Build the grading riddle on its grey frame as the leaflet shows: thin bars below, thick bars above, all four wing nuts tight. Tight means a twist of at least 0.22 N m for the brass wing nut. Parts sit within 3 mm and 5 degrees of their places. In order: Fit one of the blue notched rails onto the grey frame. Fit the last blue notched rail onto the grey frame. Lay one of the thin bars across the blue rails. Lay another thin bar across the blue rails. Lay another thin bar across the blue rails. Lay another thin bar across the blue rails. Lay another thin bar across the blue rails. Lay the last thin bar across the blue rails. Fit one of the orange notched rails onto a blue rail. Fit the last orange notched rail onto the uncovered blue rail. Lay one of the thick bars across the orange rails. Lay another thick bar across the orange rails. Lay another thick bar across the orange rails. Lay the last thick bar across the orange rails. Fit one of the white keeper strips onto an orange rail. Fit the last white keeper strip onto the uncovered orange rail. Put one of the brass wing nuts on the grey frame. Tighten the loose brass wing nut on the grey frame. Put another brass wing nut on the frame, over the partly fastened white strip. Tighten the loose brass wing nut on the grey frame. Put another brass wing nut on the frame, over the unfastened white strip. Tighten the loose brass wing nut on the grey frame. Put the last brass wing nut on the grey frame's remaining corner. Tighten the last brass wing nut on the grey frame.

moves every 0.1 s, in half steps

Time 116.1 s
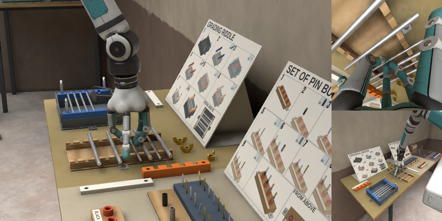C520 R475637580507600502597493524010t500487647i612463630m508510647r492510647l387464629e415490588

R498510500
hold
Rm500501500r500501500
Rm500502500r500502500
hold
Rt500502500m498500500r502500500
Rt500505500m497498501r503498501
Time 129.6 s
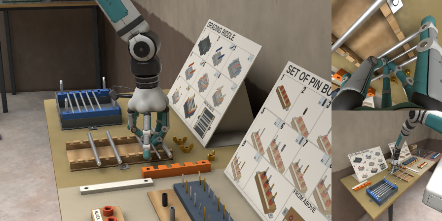C520 R487638583504600501597496525004t500491646i603466638m506509646r493508646l397466637e419498591

Rm496494496l506502504
R498496500i494502504l506503504
hold
R498494502i495502503l506502504
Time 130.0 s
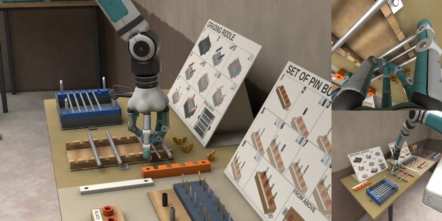C520 R487638582504600501597496525004t500491646i598467641m506508646r493508646l400467639e419497591

R498488502l507502504
R498482500
R500470500i497502502l507503504
R498452500i497502502l505502503
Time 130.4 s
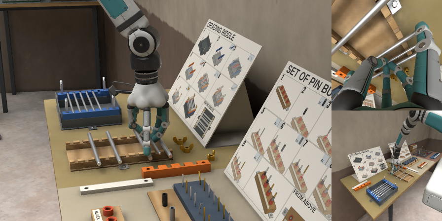C520 R487635583504600501597496525004t500491646i594469643m506508646r493508646l407469643e418495591

R493428505
R481410514500502502500
R461420532499500506500
R436454556499498510500
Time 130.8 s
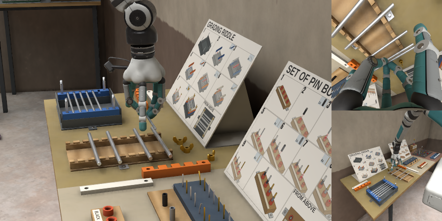C520 R483619586503600501597497524004t500491646i592470644m506508646r493508646l410471645e412481594

R419484575499500512500
R416494582499500512500
R418498585501500514500
R422498587501498514500
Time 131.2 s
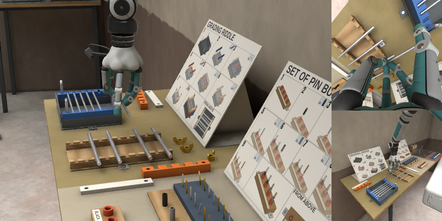C520 R466617603494600500597506525004t500491646i592470644m506508646r493508646l411471645e407473603

R429500592499498516500
R437498597499500516500
R448500602499500516500
R460498607500500516500
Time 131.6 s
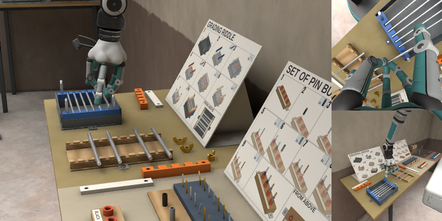C520 R452617623484599498595516525004t500491646i592470644m506508646r493508646l411471645e404471615

R475498612500498516500
R491500616500498516500
R500506610499500516500
R503516601499500514500
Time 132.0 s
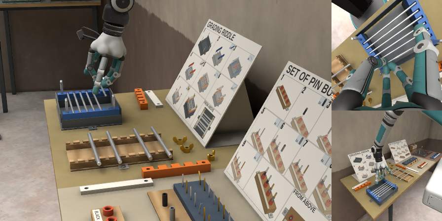C520 R449617648472596496593528525004t500491646i592470644m506508646r493508646l411471645e406478628

R503532573501500510500
R501548536
R499550506
R498536496
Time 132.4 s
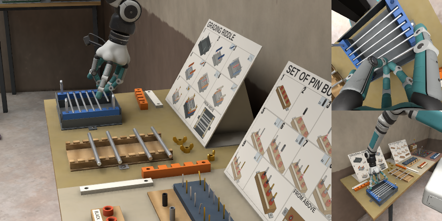C520 R449626658467594496591532525004t500491646i592470644m506508646r493508646l411471645e409488634

R500518496
R500506498500500500500
Rm495495496
hold
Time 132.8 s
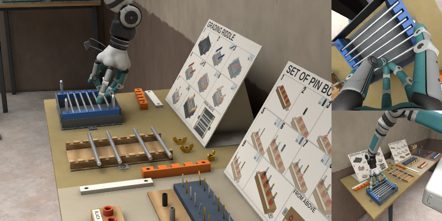C520 R449629658468595496591532525004t500491646i592470644m506508646r493508646l411471645e410490635

hold
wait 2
R498498496
hold
hold
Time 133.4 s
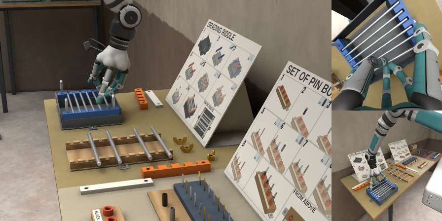C520 R449629658468595496591532525004t500491646i592470644m506508646r493508646l411471645e410490635

hold
R498506496498498500500
R498514496
R498516496
R501510494
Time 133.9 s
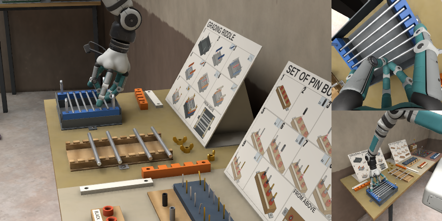C520 R449632657467594495591533526004t500491646i592470644m506508646r493508646l411471645e411492635

R501504492498500498500
R501502494496500498500
R498502498494500497500
R498502500
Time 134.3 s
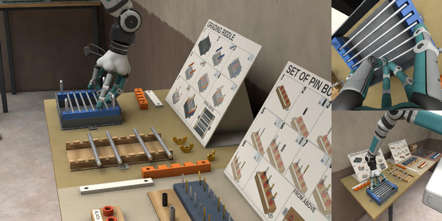C520 R449633656469595493591532525004t500491646i592470644m506508646r493508646l411471645e411493636

R498502500496500500500
R498502498496500500500r506495496
hold
hold
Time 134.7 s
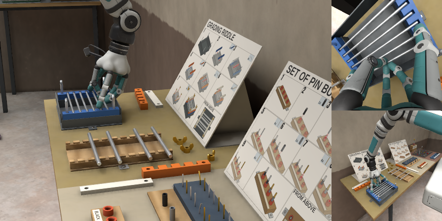C520 R449633657469595490591532524004t500491646i592470644m506508646r493508646l411471645e411494637

Rt500505497m496496497r504497497
Rt500502499m499499499r501499499
Rt500499500m500501500r499500500
Rr499501500
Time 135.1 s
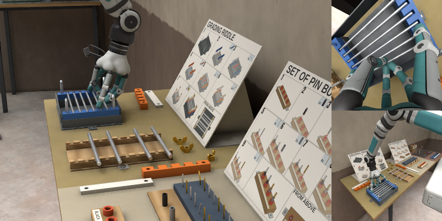C520 R449633657469595490591532524005t500490647i592470644m506508646r493508646l411471645e411494637

Rm501501500
R500500498t500500499m501502500r499502500
R500498498
R504488498
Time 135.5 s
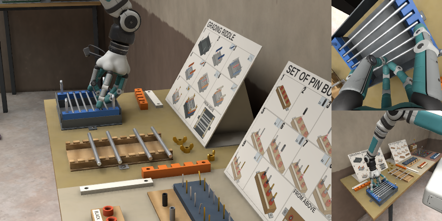C520 R449633657469595490591532524006t500489646i592470644m507508645r492508646l411471645e411494637

R506472501r499503501
R506446501m501502501
R506430503500500498500t500499500i509497495m500500501r501500500l490497495
R528442527503502490500t500498501i512496492r501500500l487496492
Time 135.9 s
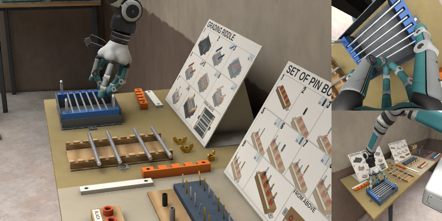C520 R451624657470595490592531524009t500489646i594470643m508511647r492511646l408470644e408487636

R549468553506506482500i510496493l484495489
R568494571506508476500i511496491l486496490
R573512577506508474500i512496490l490497492
R571518575509508473500i510497492l494498495
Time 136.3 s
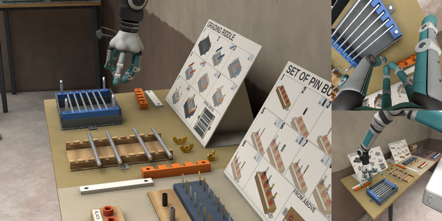C520 R464621671484599495596516521010t500487647i608465634m508510647r492510646l391465632e408490640

R566520570508508475500i504499496l497499497
R551526553506508478500i502499498l498499498
R535532537503504484500
R518530518503502492500
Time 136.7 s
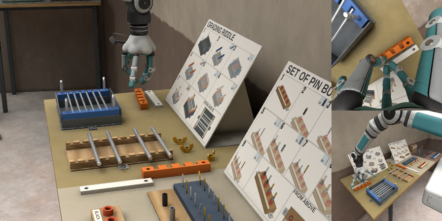C520 R476627684499600499599501516010t500487647i613463629m508510647r492511646l388463630e409499645

R506522505
R500512498
hold
hold
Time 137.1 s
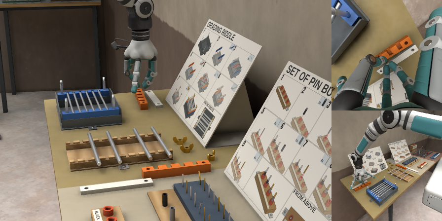C520 R477630685500600500599500516010t500487647i613463629m508510647r492511646l388463629e410502645

hold
Rt500497500m502503500r498503500
Rt500493500m504506500r496505500
Rt500490500m506508500r495508500
Rt500491500m506508500r495508500
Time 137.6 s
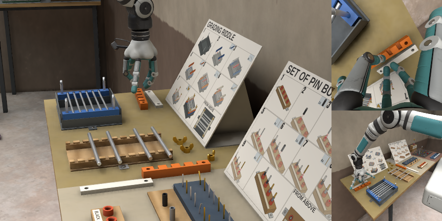C520 R477630685500600500599500516021t500481647i613463629m511515647r489515646l388463629e410502645

hold
Rm502503500
hold
hold
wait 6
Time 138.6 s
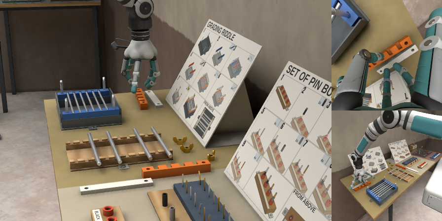C520 R477630685500600500599500516033t500475647i613463629m515520647r486520646l388463629e410502645

R498502498
R498508498500500498500
R498514496
R498518496
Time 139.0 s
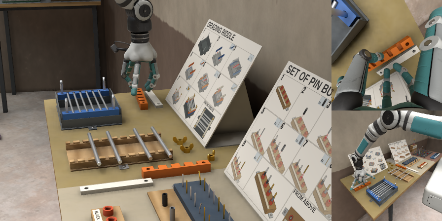C520 R477633685500600500599500516033t500475647i613463629m515520647r486520646l388463629e410503646

R498518496500498500500
R498518498
R496520498
R496522498
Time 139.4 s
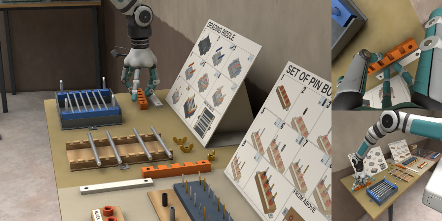C520 R477638685500600500599500517033t500475647i613463629m515520647r486520646l388463629e410506646

R498520498
R500518498
R500512498
hold
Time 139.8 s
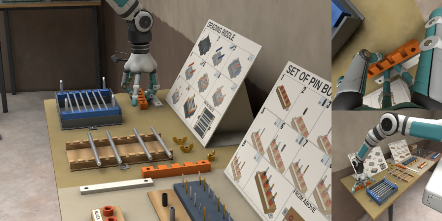C520 R477641685500600500599500517033t500475647i613463629m515520647r486520646l388463629e411510647

hold
hold
Rt500504500m498497500r501498500
Rt500505500m497496500r502496500
Rt500505500m497496500
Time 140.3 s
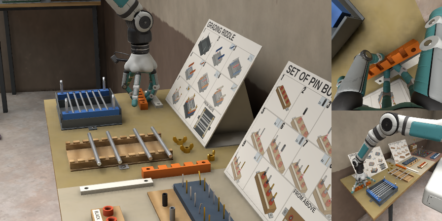C520 R477641685500600500599500517029t500478647i613463629m513518647r486519646l388463629e411510647

Rt500505500m497496500r503496500
Rt500500499m499499499r503496500
Rt500504498m497496498r502498499
Rt500512493i498501502m494491494r505493495l504501503
Rt500520489i495502505m490486491r508488491l506502505
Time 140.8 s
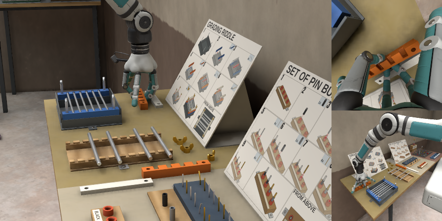C520 R477641685500600500599500517023t500480647i612463630m511516647r489516646l389464630e411510647

R498494498t500521488i493502506m490485490r509486491l506502505
R498486498i493502506l506502505
R498470498i494502505m492484491l506502505
R498454498i494502505l506502504
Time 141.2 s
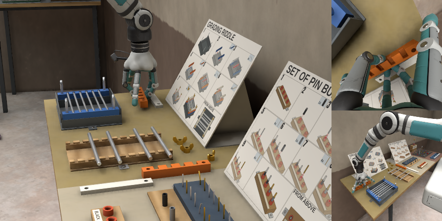C520 R477639685500600500599500517021t500482646i605466636m510516646r490516646l396466636e411508646

R500432498l506502504
R498412496r507486492l506502504
R492398495500494500500i498501501l507502504
R480396494500482500500l507502504
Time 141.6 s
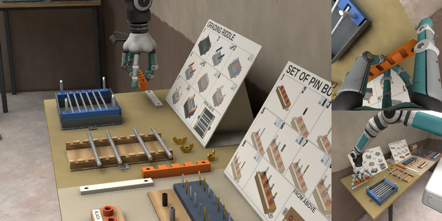C520 R476622684501600500598499518021t500482646i600467640m510516646r490516646l403468641e407494644

R461418492500462502500i499501501m493484490l506502503
R441456488500440502500i496501502l505502503
R427486487500428500500
R423496485500424500500i498500501r506485492
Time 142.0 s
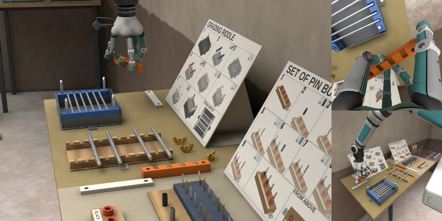C520 R465611683501600500584499555021t500481646i596469642m510515646r490516645l410471645e400480643

R423498485500422500500i497501502
R423498485500422500500
R423498485498422502500
R423498487498422502500i500501500m494484491
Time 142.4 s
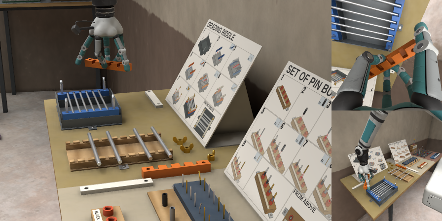C520 R449611680501600500541500591021t500481646i593469644m510515646r489515646l411471645e393471642

R425498487500424500500
R429498485500430500500
R439504488500440502500i499500500r506485491
R453514490500452502500
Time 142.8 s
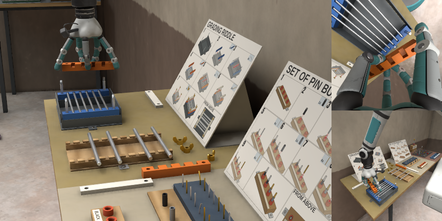C520 R434612678501600500490500600021t500481646i594470644m510515646r489515646l411471645e387465642

R469522493500468500500
R484522495500486500500i497500501m495483491r505485491
R494516497
hold
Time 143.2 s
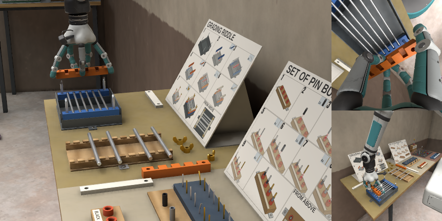C520 R430616677500600500476500597021t500481646i591470644m510515646r490515645l411471645e387467644

hold
hold
R500506498494500501500
R500512500490500503500
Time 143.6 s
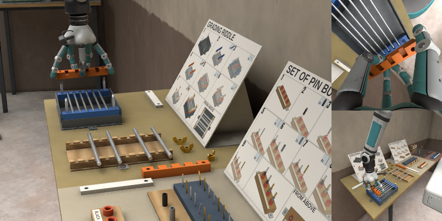C520 R430617677500600499476501597021t500481646i590470645m511515646r490515645l411471645e388468644

R500514500
R500510498498500500500
R498508496i499501501m495484491r504485492
R498506498
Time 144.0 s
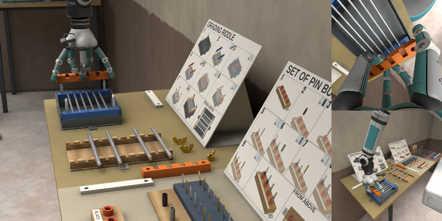C520 R430620677499600495476504597021t500481646i590470645m511515646r490515645l411471645e389470646

hold
hold
hold
R498504496
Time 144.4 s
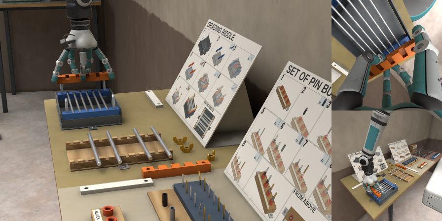C520 R430621678499600495476504597021t500481646i589471646m511515646r489515645l411471645e389471647

R498510496m496483491r503485492
R500512498
R500512498
R498516498
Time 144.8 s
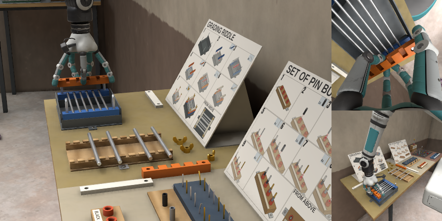C520 R430624677499600495476504597021t500481647i589471646m511515646r489515645l411471645e391473647

R498518496
R498520496
R498522498
R498518498
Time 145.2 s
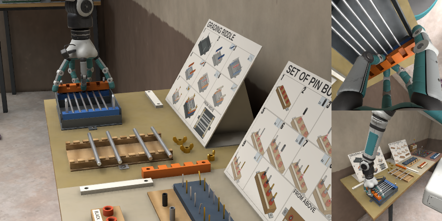C520 R430629677499600495476504597021t500481647i589471646m511515646r489515645l411471645e393476649

R500512498
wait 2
Rt500516491m496489494r503490495
Rt500506497m499496498r501496498
Rt500499500m501500500r499500500
Rr499500500
Rm501500500r499500500
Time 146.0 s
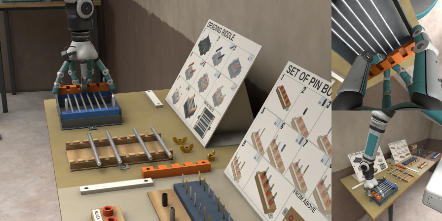C520 R430630677499600495476504597024t500478647i589471646m512516646r489516645l411471645e393477650

Rt500500499m501501500r499501500
R498500496t500498500m502502500r498502500
Rt500497500m502503500r497503500
Rt500497500
R498498498i506498497l494498497
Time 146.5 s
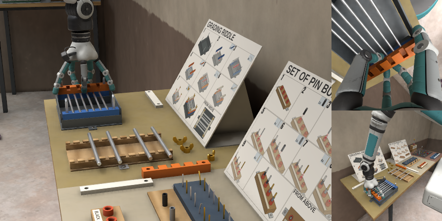C520 R430630677499600495476504597030t500476647i589471646m513518646r487518645l411471645e393478650

R498496498i513496492m501501500r499501501l487496492
R498484498i516495489m501501500l487496492
R500466498i515495489l487496491
R501442494500502500500i510496492l489496491
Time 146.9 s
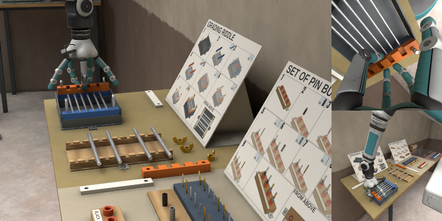C520 R430627677499600495476504597033t500475647i604466636m514519646r486520646l397467637e392475649

R505430484500508500500i508497494r500500501l491497493
R522444454500530500500l494498495
R542468422500552500500
R551488402502564500500
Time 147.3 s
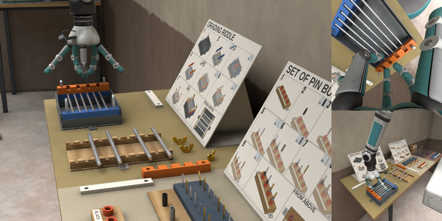C520 R435616669498600496497504600033t500475647i613463629m515520646r486520647l388464630e391467640

R556496401502568500500l498499498
R554498401500568500500
R552498400500568498500l498499498
R552498400500568498500
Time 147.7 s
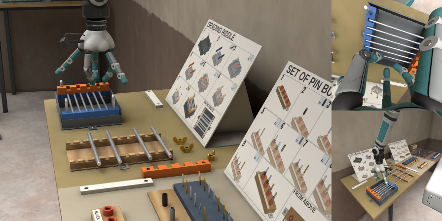C520 R447616648497600498545503589033t500475647i612463630m515520646r486520647l387463629e397467628

R554498401500568498500
R554500401500566500500
R554500401500566500500
R552498400498568498500
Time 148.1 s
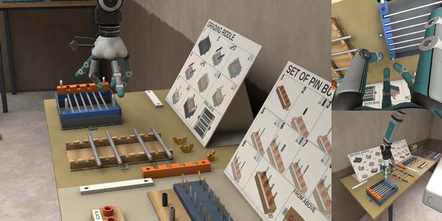C520 R458616627496600501582503556033t500475647i612463630m515520646r486520647l387463629e403470616

R552498400498568498500
R551498402498566498500
R553498403498566498500
R553498403498568498500
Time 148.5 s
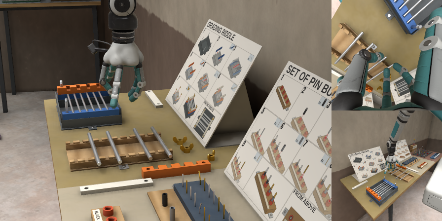C520 R470616606498600501600502510033t500475647i612463630m515520646r486520647l387463629e407474604

R553498403500568498500
R551498402500568498500
R552498400498566498500
R551498402498566500500
